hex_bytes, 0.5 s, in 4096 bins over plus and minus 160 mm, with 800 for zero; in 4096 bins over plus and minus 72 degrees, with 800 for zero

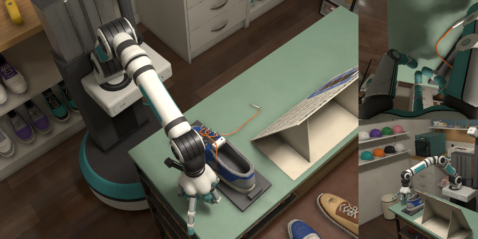R -21 1082 478, 11 99 -13, 99 -10 3, 15, tips 0 -15 132, 113 -37 129, 9 12 133, -9 12 132, -112 -36 129. Base. Camera 1114, -7 81 58, 100 8 0

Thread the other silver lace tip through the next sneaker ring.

9D779481F7C88CF54EF138008277E97C28168377E27E27E68117DF7E782680C828800800800
